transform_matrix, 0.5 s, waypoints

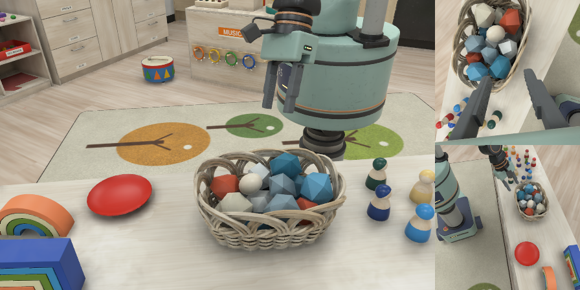R 360 470 170, 26 33 -91, 38 -90 -22, 44. Camera 559 990 450, -15 -83 -53, -98 20 -4
matrix: 0.887 0.378 0.264 0.360 0.285 -0.899 0.332 0.470 0.363 -0.220 -0.906 0.170; gripper: 0.044

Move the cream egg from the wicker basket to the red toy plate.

matrix: 0.848 0.155 0.507 0.381 0.121 -0.988 0.100 0.528 0.516 -0.023 -0.856 0.144
